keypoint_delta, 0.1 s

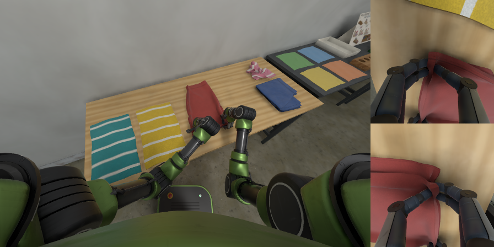R 266 714 449, -2 100 5, 42 5 -91, 3, tips 0 -8 140, 12 10 143, -12 13 143. L 78 712 375, -2 100 5, -44 -5 90, 7, tips 0 11 142, 12 -13 144, -12 -14 144. Base. Head 0 57. Camera 1530, 0 84 54, 100 0 0

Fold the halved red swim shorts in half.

R498501502499499504503500496t500498503i500500502m500501501 L499501502497500503501500495t500504502i500498501m500499501 B500500500
